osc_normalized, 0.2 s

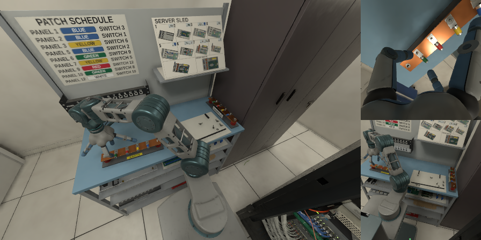R 475 353 114, 0 0 -100, -100 1 0, 57, tips 0 -38 158, 124 0 138, 0 38 158, -124 0 138. Base. Camera 17 134 675, 67 -25 -70, -35 -94 0

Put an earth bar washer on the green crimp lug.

[-0.006, -0.069, 0.013, 0.000, 0.000, 0.000, 0.46, 0.000, 0.075, 0.000, 0.000, 0.000, 0.000, 0.000, -0.082, -0.006, 0.000, 0.000, 0.000, 0.000, 0.000, 0.000]
